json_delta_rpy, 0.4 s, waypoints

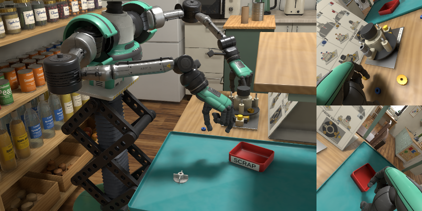R 534 -329 102, 0 -1 -100, 100 5 0, 22, tips 15 21 124, 15 73 125, 6 43 74, -10 40 66, -21 39 60. L 535 132 42, 1 0 -100, -76 66 0, 37, tips 15 -11 124, 15 -83 125, 6 -42 71, -10 -42 63, -22 -40 57. Base. Camera 685 -1207 558, -33 86 -39, 94 34 -5

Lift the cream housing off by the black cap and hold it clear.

{"right": {"position": {"x": -0.2, "y": -0.2, "z": -0.1}, "thumb": {"thumb_x": -0.1, "thumb_y": 0.2, "thumb_z": 0.0}, "index": {"index_x": -0.2, "index_y": -0.3, "index_z": -0.1}, "middle": {"middle_x": -0.1, "middle_y": 0.8, "middle_z": -0.3}, "ring": {"ring_x": -0.1, "ring_y": 0.0, "ring_z": -0.1}, "little": {"little_x": 0.3, "little_y": -0.1, "little_z": 0.1}}, "left": {"position": {"x": 10.8, "y": -43.4, "z": 90.7}, "rotation": {"roll": 0.1, "pitch": 0.1, "yaw": -23.2}, "grip": 0.45, "thumb": {"thumb_x": 0.8, "thumb_y": 4.2, "thumb_z": 0.0}, "index": {"index_x": 0.0, "index_y": -3.0, "index_z": 0.0}, "middle": {"middle_x": 0.0, "middle_y": -1.6, "middle_z": 3.6}, "ring": {"ring_x": 0.0, "ring_y": 1.0, "ring_z": 2.1}, "little": {"little_x": 1.1, "little_y": 1.1, "little_z": 2.2}}, "base": {"forward": -0.2, "left": 0.0, "turn_left": 0.0}}
